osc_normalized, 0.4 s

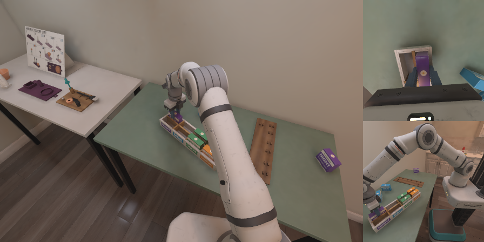R 668 295 897, 0 1 -100, 79 -61 0, 29. Base. Camera 2 162 1588, 67 10 -74, 15 -99 0

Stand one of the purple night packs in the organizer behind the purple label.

[0.001, -0.002, -0.012, 0.000, 0.000, 0.000, 0.20, 0.000, 0.000, 0.000]
